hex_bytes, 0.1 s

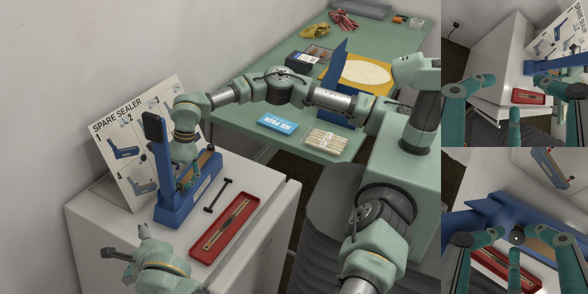R -74 861 968, -8 98 -19, 47 20 86, 34, tips 0 -25 146, 22 12 147, -22 12 147. L -114 746 607, -24 64 73, -26 -77 59, 63, tips 0 40 146, 34 -20 147, -34 -20 147. Base. Camera 968, 4 59 80, 100 -6 0

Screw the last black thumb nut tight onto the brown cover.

8018018277487D37BAC338008008008008008008008008007FC8038028008008008D7800800800800800800800800800800800800
